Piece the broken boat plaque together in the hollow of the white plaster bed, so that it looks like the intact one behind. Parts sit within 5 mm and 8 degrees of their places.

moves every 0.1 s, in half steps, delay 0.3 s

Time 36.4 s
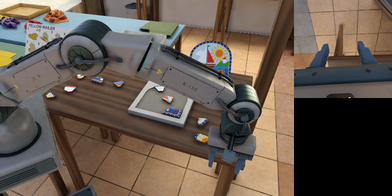C538 R549638344501600500407501536060e467552363

R501500502500498500500 B508500499
B522500501
R504502503500500500500 B537500500
B550500500
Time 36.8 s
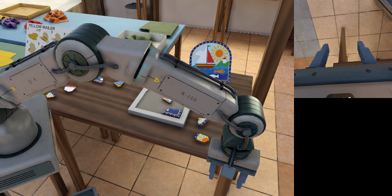C538 R548638336501600500408501540060e467551358

B559500499
B564500499
B565500498
B561500498
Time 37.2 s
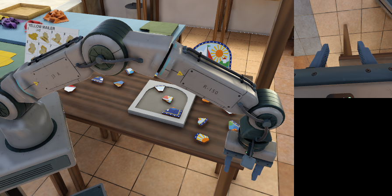C538 R565638344501600500408501540060e484552365

B554500499
R497498499 B543500499
B530500499
B514500499
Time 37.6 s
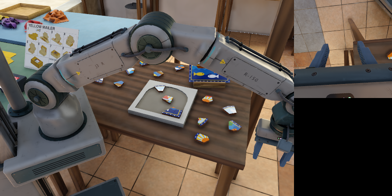C538 R588638354501600500408501540060e507552375

hold
hold
hold
hold
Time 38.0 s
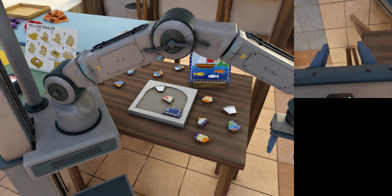C538 R596638357501600500408501540060e514552378

hold
hold
hold
R498480513500494500500
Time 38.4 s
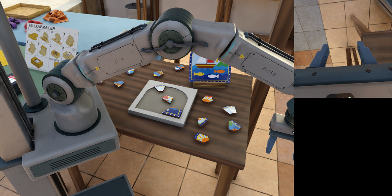C538 R595638356501600500409501540060e514552378

R495466528500486500508
R490482565500468500500
R484518595500452500500
R482546614500442500500
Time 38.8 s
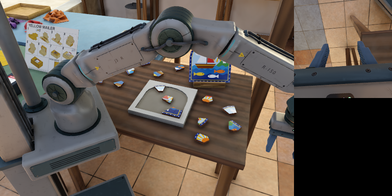C538 R594634359501600500407501536068e512549379

R481552615500442500500
R480556613501442502500
R481558615501442502500
R481558615500442500500e512510534
